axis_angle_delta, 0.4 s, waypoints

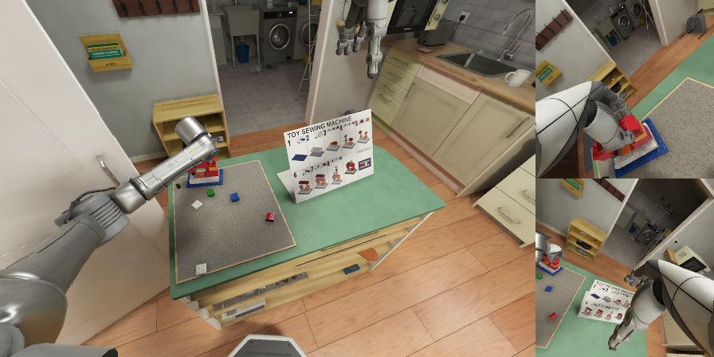R 585 -144 590, 0 0 -100, 99 16 0, 104, tips 9 -10 133, 25 112 135, 6 113 135, -11 113 131. L 787 273 136, -1 0 -100, -98 -18 1, 26, tips 15 -29 134, 26 -70 135, 7 -71 135, -11 -47 60. Base. Camera 136 3 735, 67 3 -74, 4 -100 0

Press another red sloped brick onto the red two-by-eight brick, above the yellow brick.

right position: 0.0 0.0 0.0; middle: 0.0 0.0 0.0
left position: 0.2 0.4 -0.6; rotation: -0.57 -0.56 0.60 0.8; gripper: 1.1; thumb: 0.3 -3.0 -1.1; index: -0.2 1.5 -0.5; middle: -0.2 1.4 -0.5; ring: 0.0 0.0 0.0
base: 0.0 -0.1 0.0
